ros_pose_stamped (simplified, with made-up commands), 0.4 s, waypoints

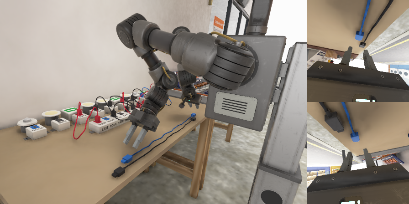R 342 -287 71, 1 -72 -69, 100 1 1, 34. L 336 315 69, 0 72 -70, -100 0 0, 34. Base. Camera -41 756 400, 53 -80 -28, -82 -57 7
right_pose: {position: {x: 0.3417, y: -0.2872, z: 0.0709}, orientation: {x: 0.649, y: 0.651, z: -0.274, w: 0.283}}
right_gripper: {position: 0.0343}
left_pose: {position: {x: 0.3361, y: 0.3145, z: 0.0694}, orientation: {x: -0.653, y: 0.650, z: 0.276, w: 0.275}}
left_gripper: {position: 0.0343}
base: {forward: 0.0000, left: 0.0000, turn_left: 0.000}

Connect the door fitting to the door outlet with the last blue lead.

right_pose: {position: {x: 0.3430, y: -0.2875, z: 0.0203}, orientation: {x: 0.651, y: 0.649, z: -0.277, w: 0.280}}
left_pose: {position: {x: 0.3395, y: 0.3163, z: 0.0195}, orientation: {x: -0.655, y: 0.646, z: 0.279, w: 0.277}}
